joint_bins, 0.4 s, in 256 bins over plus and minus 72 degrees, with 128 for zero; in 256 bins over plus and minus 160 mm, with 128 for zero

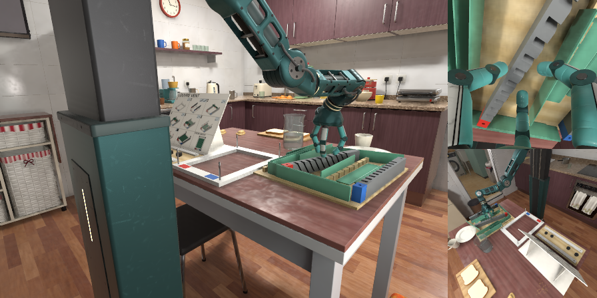R joints 13 36 53 40 -88 90, 576 -46 75, 0 -1 -100, -25 -97 0, 47, tips 0 -32 153, 27 16 152, -27 16 153. Torso joints 747. Base. Camera -252 -448 322, 64 73 -26, 75 -66 -2

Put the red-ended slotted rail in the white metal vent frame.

128 128 125 128 130 127 81 128 128 128 128 128 128 128 128 128 129 128 128 128
